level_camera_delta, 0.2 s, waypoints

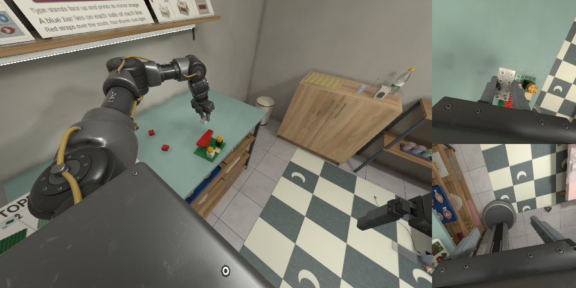R 328 293 34, 0 100 0, 77 0 -64, 110. L -52 497 654, 11 98 19, 86 1 -51, 30. Base. Head 40 47. Camera 644, 1 74 68, 100 -1 0

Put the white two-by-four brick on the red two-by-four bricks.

R502501503500500500500 L502502502500500500470 B462500495
